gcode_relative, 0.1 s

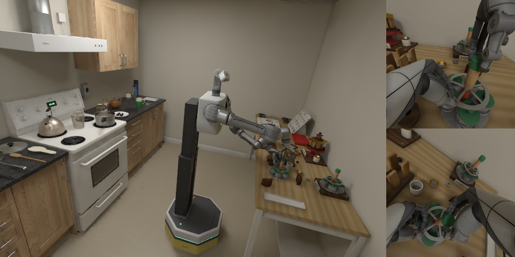R 661 58 997, -27 3 -96, 96 -12 -27, 41, tips 14 22 134, 26 79 135, 7 79 135, -10 43 71. L 643 104 905, 20 -62 -76, -95 -31 -1, 0, tips 19 -44 118, 20 -56 121, 7 -49 68, -11 -47 60. Base. Camera 287 -1555 1772, -22 90 -37, 96 28 9

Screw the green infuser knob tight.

T1 G91 G1 X-0.2 Y0.2 Z-0.7 A0.1 B0.0 C12.4 S41.0
T2 G91 G1 X0.1 Y-0.3 Z0.0
